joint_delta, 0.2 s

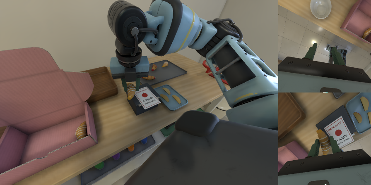R joints 145 48 -86 121 -77 101 -72, 445 -211 128, 12 -8 -99, -56 -83 0, 34. L joints 159 67 -78 123 -60 114 -116, 365 314 233, 13 1 -99, 0 -100 -1, 50. Torso joints 278. Base. Head -41 43. Camera 215 -54 363, 55 -47 -69, -65 -76 0

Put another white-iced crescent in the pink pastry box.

R502402505484508479539498 B500500500
